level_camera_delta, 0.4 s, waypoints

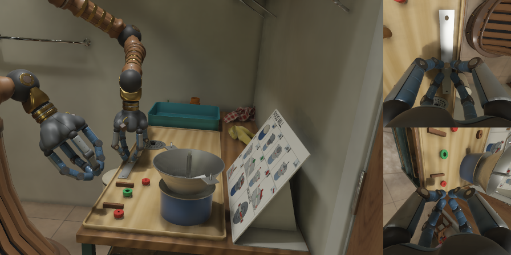R -244 401 807, 62 78 -4, 54 -47 -70, 16, tips 0 -17 178, 18 0 179, 0 18 179, -17 1 179. L -200 494 1143, 1 100 0, -75 0 -66, 30, tips 0 25 179, 24 1 179, 0 -25 179, -25 0 179. Base. Camera 1337, 2 31 95, 100 -6 0

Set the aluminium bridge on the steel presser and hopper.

R500500500500500500500t500500500m500500500r499500501 L500502500500500500501t500500500i500500500m500500500r500500500 B500500500
